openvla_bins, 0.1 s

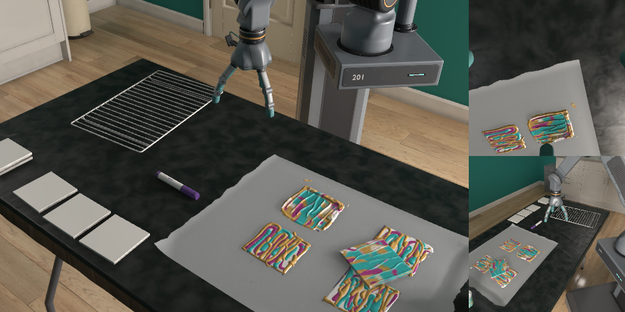R 37 -143 1323, -2 81 58, 100 -3 7, 142, tips 0 -82 147, 71 41 147, -71 41 147. Camera 839, 2 -81 -58

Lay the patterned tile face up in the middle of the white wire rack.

133 133 124 128 138 135 255 128 128 128 128 128 128 128 128 128
